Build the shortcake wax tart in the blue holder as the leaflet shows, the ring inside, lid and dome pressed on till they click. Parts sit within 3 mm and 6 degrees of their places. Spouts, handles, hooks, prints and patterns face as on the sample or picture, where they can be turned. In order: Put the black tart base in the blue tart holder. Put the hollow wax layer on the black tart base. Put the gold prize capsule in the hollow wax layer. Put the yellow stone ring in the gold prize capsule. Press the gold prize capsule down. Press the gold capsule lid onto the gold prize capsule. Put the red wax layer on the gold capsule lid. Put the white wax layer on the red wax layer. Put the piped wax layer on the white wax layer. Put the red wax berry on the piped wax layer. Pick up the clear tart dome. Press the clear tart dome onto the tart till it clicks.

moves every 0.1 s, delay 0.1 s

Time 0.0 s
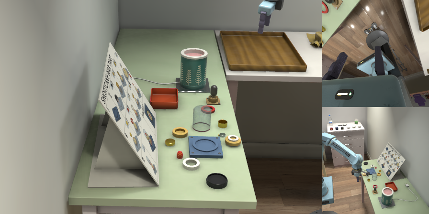C527 R597624665496599509544493589072e658542614

hold
R498501497500499501500
R496504491500497502495
R492507482499495503500
R488510474499493504500
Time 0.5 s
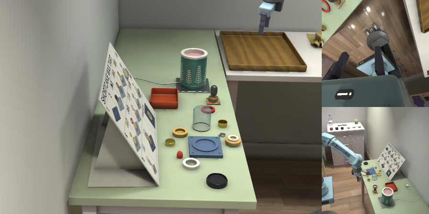C527 R596625662494599509542494591067e659542613

R484513466499490505500
R481516459498488507500
R479518454498487508500
R479518453499486508500
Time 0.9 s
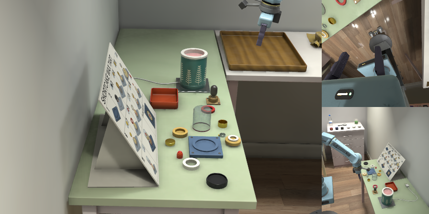C527 R589631646484599505527500596067e660541612

R479519453499486508500
R479519453498486508500
R478518453498486508500
R479518453498486508500
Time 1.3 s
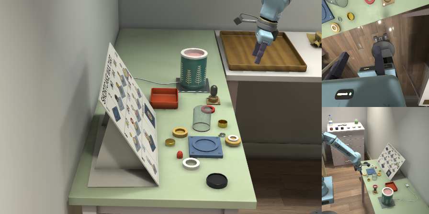C527 R581639627474597499508503600067e658542608

R479518452498486508500
R479518452498486508500
R478518453498486508500
R478519453497486508500
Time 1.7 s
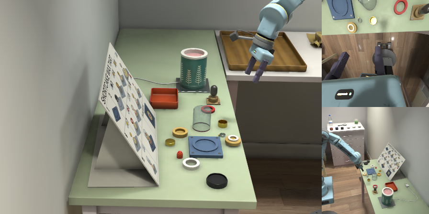C527 R572648603463592489484506599067e651544604

R479518453497486508500
R479517453498486508500
R481515457498488508500
R483513463498489507500
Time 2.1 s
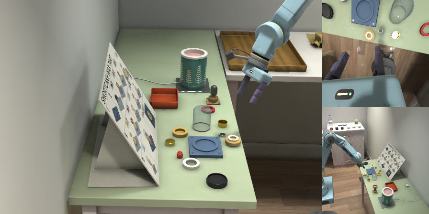C527 R563656583456587478464505593067e639549603

R484512466498489506500
R482514461498488507500
R480515457498488508500
R481513459498489507500
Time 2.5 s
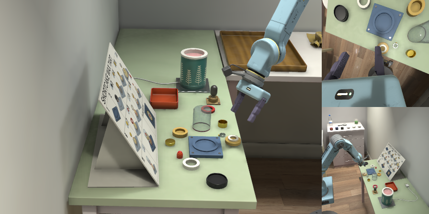C527 R557662566452582468448503585067e625557613

R484512463498489506500
R488509473498492505500
R491507482499494503500
R495504489499496502500
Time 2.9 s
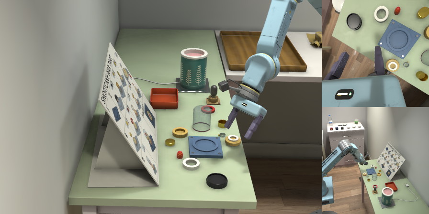C527 R551667552451577460437501578067e611568617

hold
hold
hold
R499502496500504500500e500499490
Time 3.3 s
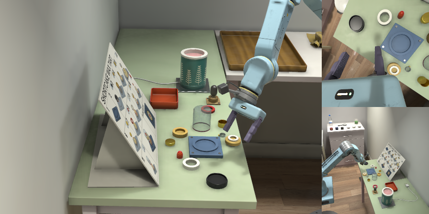C527 R550668550451576458435500576067e609571617

R496504492500508500500e498500483
R494507485501512500500e495504476
R492510483501516500500e494507469
R492510479500518500500
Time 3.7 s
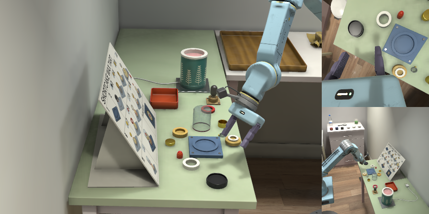C527 R548669546447576464444500583067e608571611

R491509479500519501500
R491510480501519501500
R492511480501518500500
R492512481500517500500
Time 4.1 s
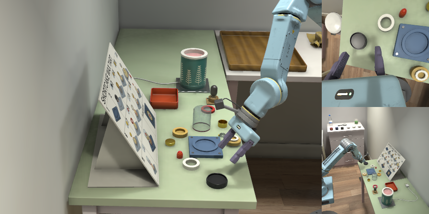C527 R544674536438576482472499596067e606576594

R492514482500516500500
R493514488500511500500
R496512495
R498507499500501501500
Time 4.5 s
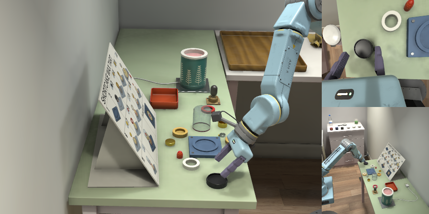C527 R541680530436576495492500600067e604583581

hold
hold
hold
hold
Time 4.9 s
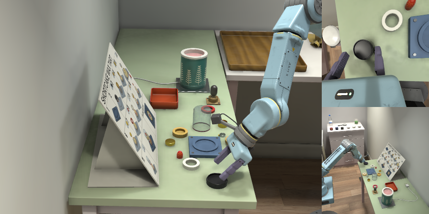C527 R541681529435576495492499600067e604584580

R498502499
R497505497
R496511495500500499500
R496513496
R497513498
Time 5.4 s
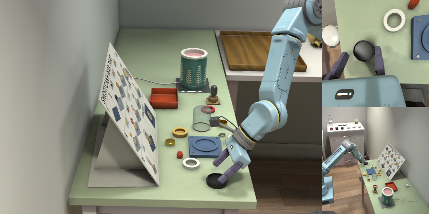C527 R540684528435576495492499600067e602587579

R498509499
R499504497
R500501496
R501500497
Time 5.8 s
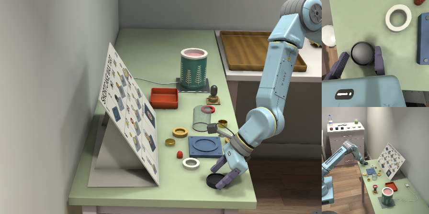C527 R539688527436576495492499600067e601590578

hold
R500500500499500500488
hold
hold
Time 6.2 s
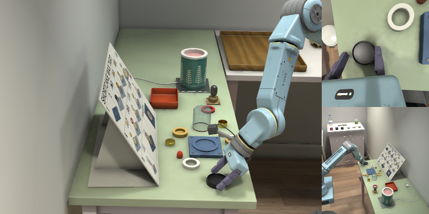C527 R539688527436576495492500600067e601590577

hold
R500499500
R500495500
R500489502500501500497
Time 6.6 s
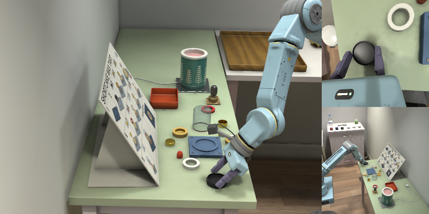C527 R539688527436576494492500600058e601590578

R501485512500505500500e505488507
R501484524500510500500e506485510
R501488535500514500500e506485510
R501493542501517500500e506488509
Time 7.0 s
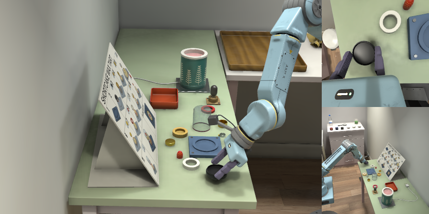C527 R539682532435576499499500600058e603585580

R501496544500518500500e505490509
R501497544500518500500e504491509
R502496545500519500500e503492509
R502497544501519500500e503493510
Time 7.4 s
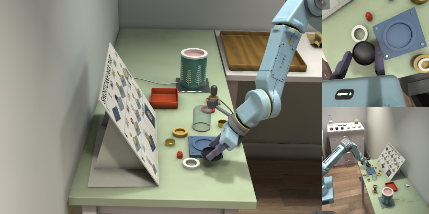C527 R539680551437576516525501597058e605580585

R502499540501517500500
R502502535500514500500
R501505522500509500500
R500509509
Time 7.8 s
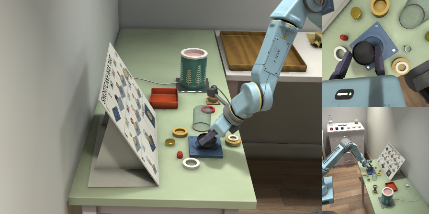C527 R540679568443576531549500587058e606578588

R500507501
hold
hold
R500502500
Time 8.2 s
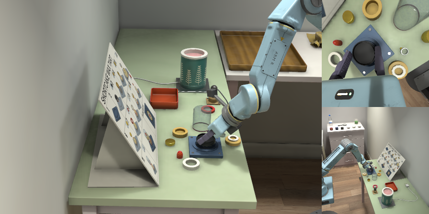C527 R539682571444576533552500586058e605579588

R500503501
R500505501
R500505501
R500505500
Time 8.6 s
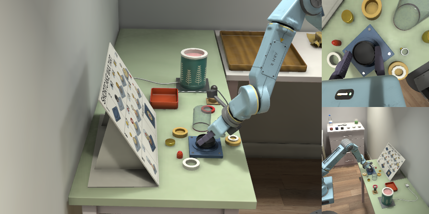C527 R540683571444576533552500586058e604580588

R500505500
R500504500
hold
hold
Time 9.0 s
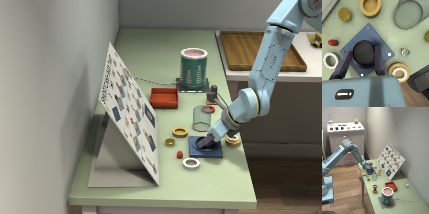C527 R539685571444576533552500586058e604581588

R500500500500501500510
hold
hold
hold
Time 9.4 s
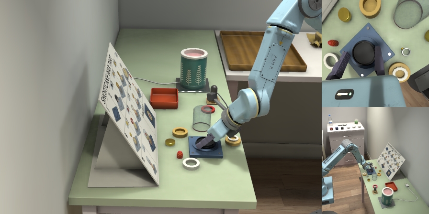C527 R540685571445576534552500585064e604581587

R501499501
R502498503
R502495503
R501491502
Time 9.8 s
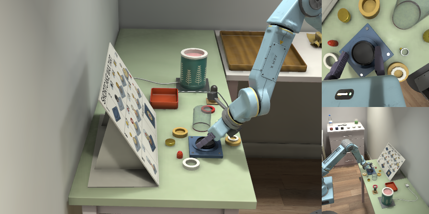C527 R540684572445576534552500585068e604581588

R497488503499503499500
R492487509498510498500
R489490513498515498491
R487495515498517497500
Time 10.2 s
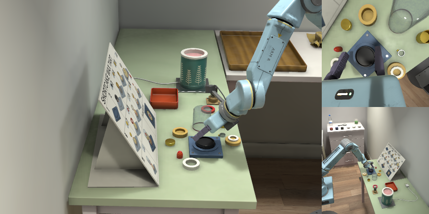C527 R538679575449578538561501580068e605578589

R487498516497517497500
R487499516497518497500
R488501515497517497500e488514508
R487505516497516498500e487516509
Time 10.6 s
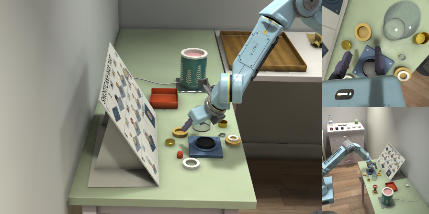C527 R532678581464581546579501561059e602582591

R488507516498513498500
R493508510499507499500
R497507505
hold
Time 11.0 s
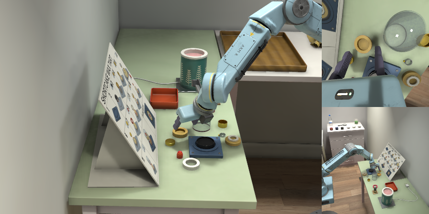C527 R528681586474583548588500548059e597588594

hold
R500500500
hold
R498501501
R496503503
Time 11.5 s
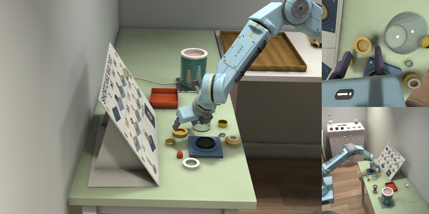C527 R528682587473583548588500548059e596589594

R494507506
R493511507
R494512505
R496511503
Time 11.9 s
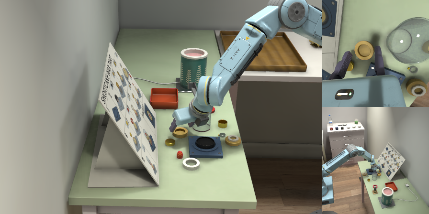C527 R525685589473583548588500548059e595592595

R498508501
R497503499
R497500498
hold
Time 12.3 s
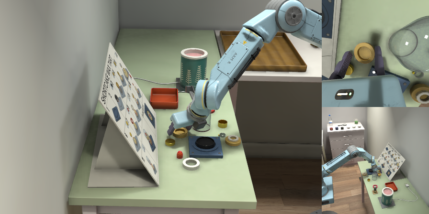C527 R523688589473583548588500548059e593595595

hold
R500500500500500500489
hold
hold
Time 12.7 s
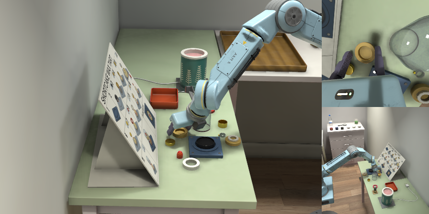C527 R523688589473583548588500548055e593595595

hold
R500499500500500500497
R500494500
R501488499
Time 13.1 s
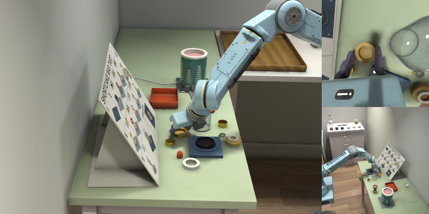C527 R523688589473583548588500548049e593595595

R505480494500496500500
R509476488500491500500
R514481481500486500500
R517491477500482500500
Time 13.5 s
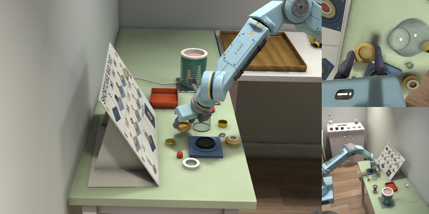C527 R526679586469583546583500556050e597588595

R519496476500481500508e512483501
R519496476500481499507
R518498477500482499500
R517501478500484500500
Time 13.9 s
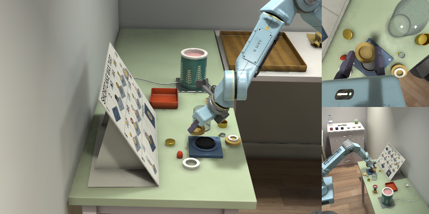C527 R534677577459583537566500575049e602580595

R511506485500489500500
R505509493499495500500
R501507498
R500502500
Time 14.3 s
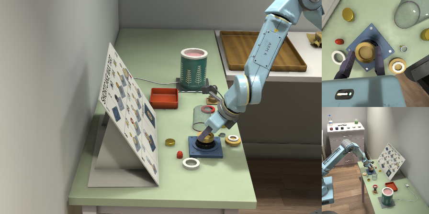C527 R539680570453584529552500585049e604578594

hold
hold
R500501500
R500503500
R500504500
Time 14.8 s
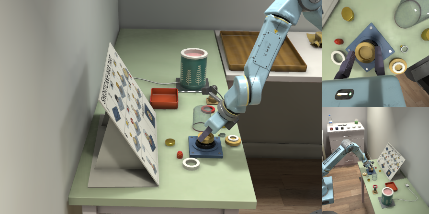C527 R539680570453584529552500585049e604579594

R500504500
R501505500
R501505500
R500503500
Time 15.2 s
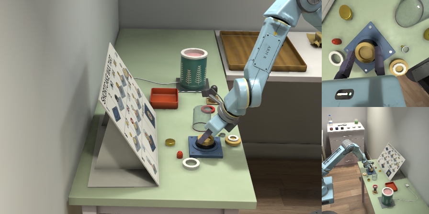C527 R539682570453584529552500585049e603580593

hold
hold
R500501500500500500510
hold
hold
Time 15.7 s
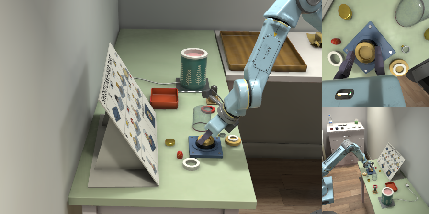C527 R539683570453584529552500585053e603580593

hold
R500499501
R501498503
R502495503
R502490502
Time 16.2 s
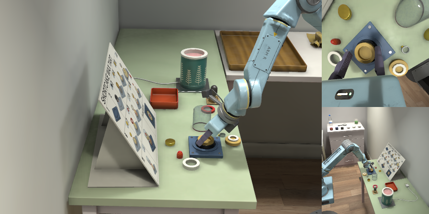C527 R539682570453584529552500585059e603580593

R504488507500499500500
R510488518501497501500
R517492530501494501481e513480520
R523496539501493501500e515480525
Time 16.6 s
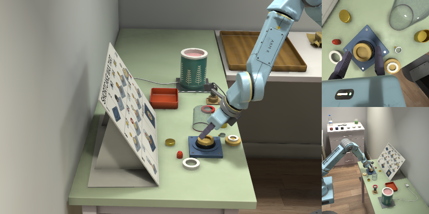C527 R542678575452583528550500586059e607575596

R526499544501493502500e516481526
R526501544501492502500e515484528
R524502541500492501500
R520504536500493501500
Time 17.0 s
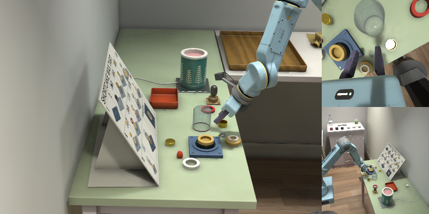C527 R552677593447581523540500592040e613566608

R513507525501495501500
R505510513
R500509505
hold
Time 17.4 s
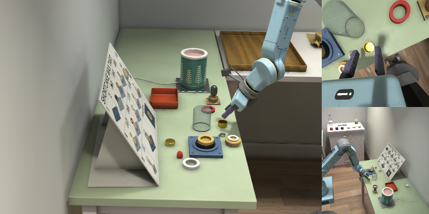C527 R558680605444581520533500594040e614566617

hold
R500500500
hold
R499502499
R497503499
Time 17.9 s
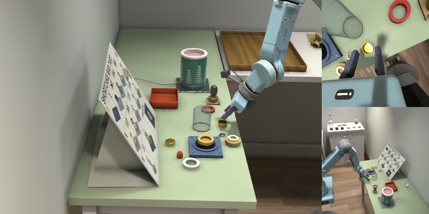C527 R557681605444581520533500594040e613566617

R495507499
R495512499
R495513499
R497510499
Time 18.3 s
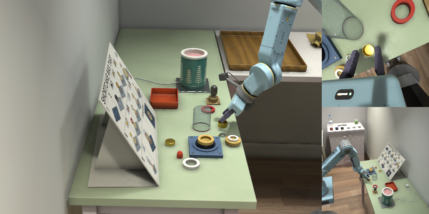C527 R556684605444581520533500594040e610569617

R499506499
R499503497
R499501497
R499500498
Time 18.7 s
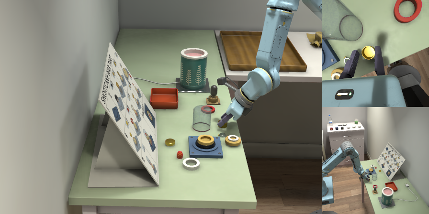C527 R555687604444581520533500594040e608572617

hold
hold
R501500500500500500489
hold
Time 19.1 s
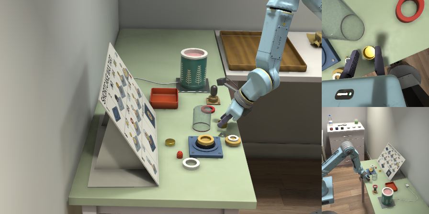C527 R554687603444581520533500594040e607572617

R500500500
hold
R500497500
R500492500
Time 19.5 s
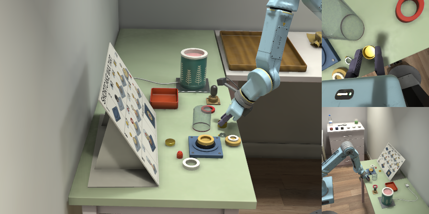C527 R555687603444581520533500594031e608572617

R497486494
R491481483
R484481470
R478485461e499500474
